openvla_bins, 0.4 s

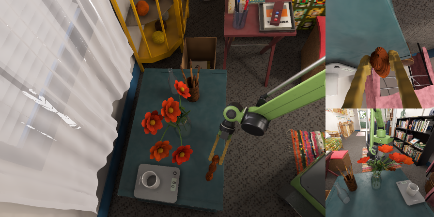R 257 246 1082, -21 91 36, 90 33 -29, 31. Camera 1173, -17 -45 -88

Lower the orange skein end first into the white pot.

92 155 87 204 100 120 59
